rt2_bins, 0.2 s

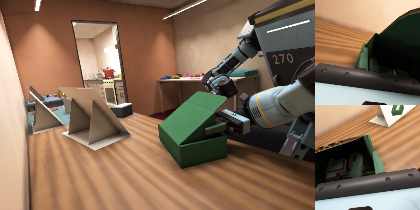R 483 -146 107, 92 4 -40, 2 -100 -5, 26. L 506 73 104, 99 14 -9, 15 -98 12, 2. Base. Camera 748 593 321, -16 -97 -21, -98 19 -11

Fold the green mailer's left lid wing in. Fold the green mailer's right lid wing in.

0 118 123 129 123 157 135 194 128 128 128 128 128 128 255 128 128 128
